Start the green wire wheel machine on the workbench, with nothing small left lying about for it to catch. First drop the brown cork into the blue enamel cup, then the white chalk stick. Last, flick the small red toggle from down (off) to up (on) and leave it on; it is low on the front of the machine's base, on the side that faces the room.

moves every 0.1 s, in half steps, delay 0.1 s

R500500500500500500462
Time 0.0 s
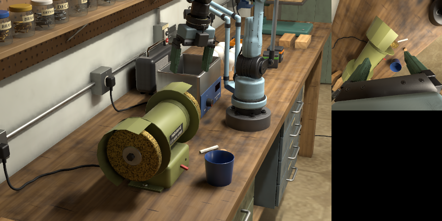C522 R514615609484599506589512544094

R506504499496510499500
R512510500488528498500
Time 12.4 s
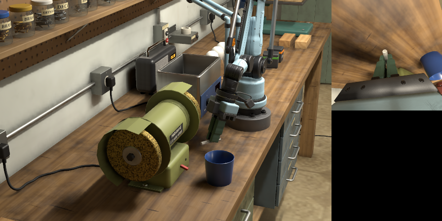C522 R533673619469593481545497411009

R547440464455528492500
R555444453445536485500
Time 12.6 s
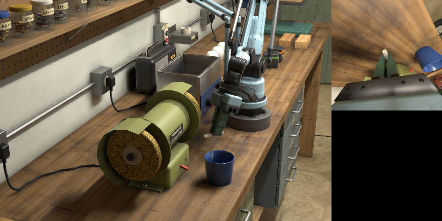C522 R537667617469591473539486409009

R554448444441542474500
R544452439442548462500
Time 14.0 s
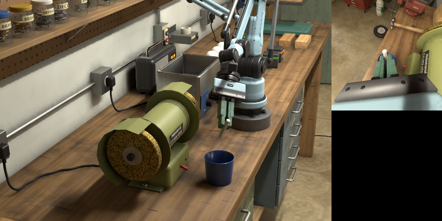C522 R535647575488566426402483501009

R486528482493522473500
R493522491498512486500
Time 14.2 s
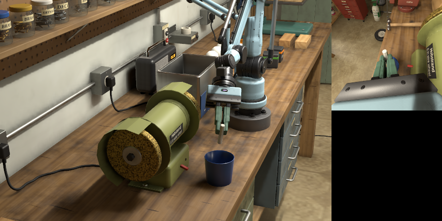C522 R534649573488564424401493510009

hold
hold
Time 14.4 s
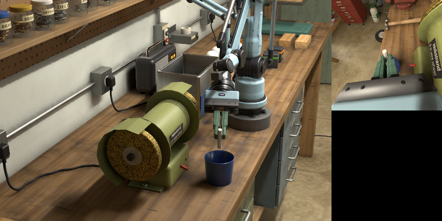C522 R533651572489564424401500514009

hold
R501516504
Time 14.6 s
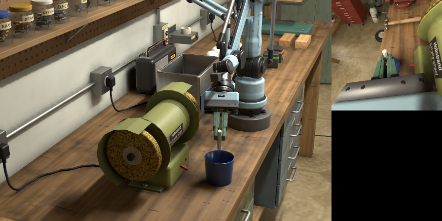C522 R533652572488564424401500515009

R503534504
R501550504
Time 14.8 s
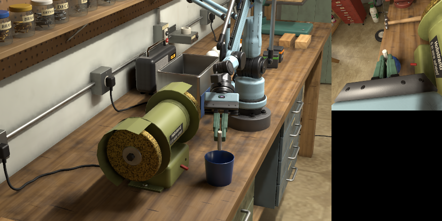C522 R533655572488564424401500515009

R502554502500500500512
R500548502
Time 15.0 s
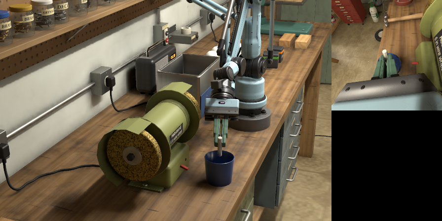C522 R533659572488564424401500515009

R500536502
R500520500
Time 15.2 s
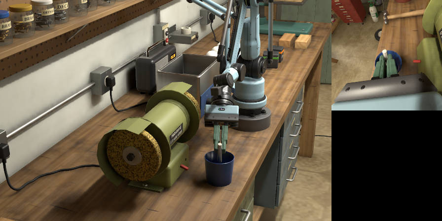C522 R533664572488564424401500515009

hold
hold
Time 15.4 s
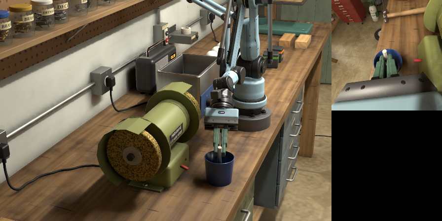C522 R533665572488564424401500515009

hold
hold
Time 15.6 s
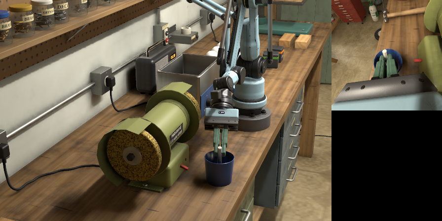C522 R533665572488564424401500515020

hold
hold
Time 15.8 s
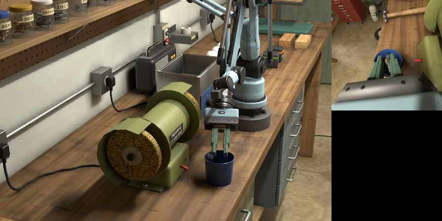C522 R533665572488564424401500515021

hold
R498482498504496502500
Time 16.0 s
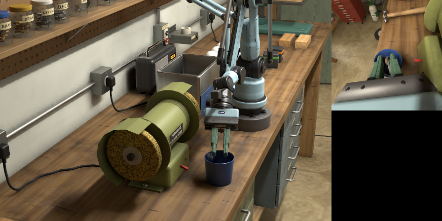C522 R533665572488564424401500515021

R495464495509492509500
R487460488523476521500
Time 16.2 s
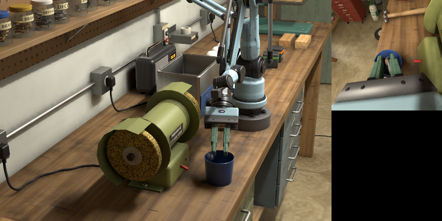C522 R533662572489566426401497513021

R480468481538462535479
R471478476547450542500
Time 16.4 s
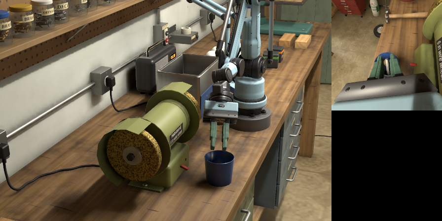C522 R532659571490571430401490504021

R469486476551446543500
R463494471553444541500
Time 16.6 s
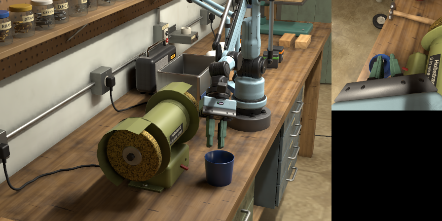C522 R528657568490582444406474479021

R460500469553444539500
R452514466554444531500
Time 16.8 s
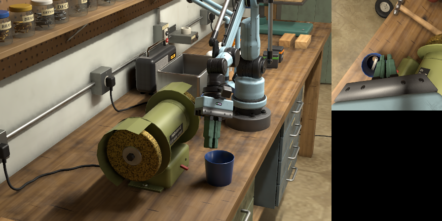C522 R525656566488588454413469462000

R448526467555444523500
R457532476556446515500
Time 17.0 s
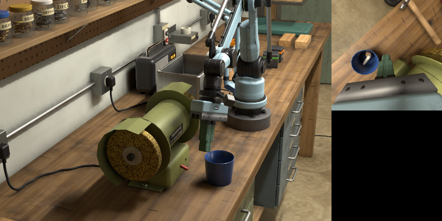C522 R519659562486595473429471436000

R469530490559450510500
R482526502560454506500
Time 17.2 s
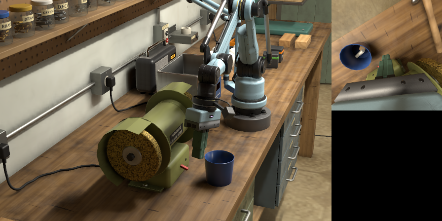C522 R516661560486598485439480423000

R487524508560456502500
R490522513561460498500
